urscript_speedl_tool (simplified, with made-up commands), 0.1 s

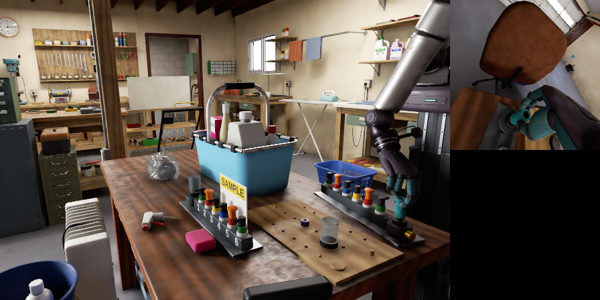R 465 327 760, -1 100 -1, 9 -1 -100, 18, tips 15 30 124, 24 63 125, 6 64 125, -10 42 56, -22 42 51. Base. Camera 435, -1 22 97, 100 3 0

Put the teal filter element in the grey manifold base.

speedl(in_tool([-0.003, 0.001, 0.021, 0.00, 0.00, 0.00]), a=5)
rq_move(246)
set_thumb([0.000, 0.000, 0.000])
set_index([0.000, 0.000, 0.000])
set_middle([0.000, 0.000, 0.000])
set_ring([0.000, 0.000, 0.000])
set_little([0.000, 0.000, 0.000])
set_base([0.000, 0.000, 0.00])
